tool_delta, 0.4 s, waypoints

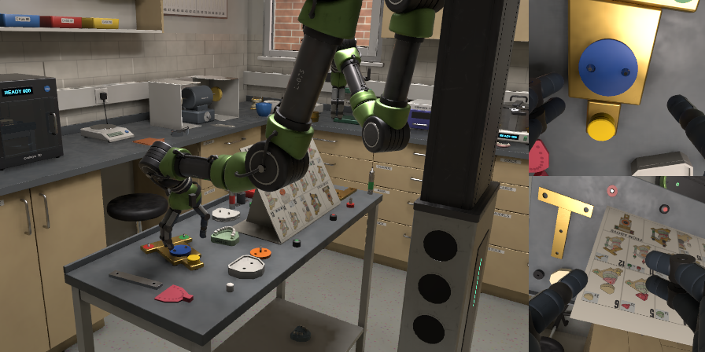R 251 256 1591, 0 100 0, -16 0 -99, 48, tips 0 -34 146, 12 32 147, -12 32 147. L -197 529 1159, -1 100 1, 76 0 64, 87, tips 0 52 146, 12 -52 147, -12 -52 147. Base. Camera 590, 1 29 96, 100 -2 0

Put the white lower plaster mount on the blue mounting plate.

R501500500500500500501t500501500i500500500m500500500 L349584495503498465531t500515500i500485500m500485500 B500500500
